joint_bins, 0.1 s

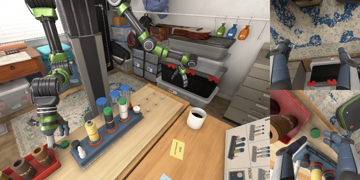R joints 12 12 98 -11 -71 -164, 583 -348 901, 0 0 -100, -88 47 0, 44, tips 0 -31 145, 12 30 147, -12 30 146. L joints 41 34 46 -26 -110 -43, 442 593 790, 0 0 -100, -100 0 0, 126, tips 0 75 145, 12 -74 147, -12 -74 147. Torso joints 658. Base. Camera 1014 -248 1383, -68 44 -59, 55 84 -1

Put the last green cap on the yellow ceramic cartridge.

128 128 128 128 128 128 89 128 128 128 128 128 128 128 128 128 128 128 128 128 128 128 255 128 128 128 128 128 128 128 128 128 128 128 128 128
